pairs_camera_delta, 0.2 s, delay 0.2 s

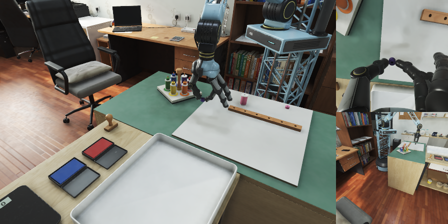R 157 -71 970, 1 83 55, 88 25 -40, 16, tips 0 -21 176, 30 111 167, 0 19 177, -30 111 168. Base. Camera 1390, -2 -83 -56

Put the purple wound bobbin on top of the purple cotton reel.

position x=-26 y=-94 z=+79 rotation rx=+0.3 ry=+2.1 rz=+0.6 grip=-15 thumb thumb_x=+0 thumb_y=+3 thumb_z=-1 index index_x=+0 index_y=+0 index_z=+0 middle middle_x=+0 middle_y=-4 middle_z=-1 ring ring_x=+0 ring_y=+0 ring_z=+0 | base forward=+0 left=+0 turn_left=+0.0
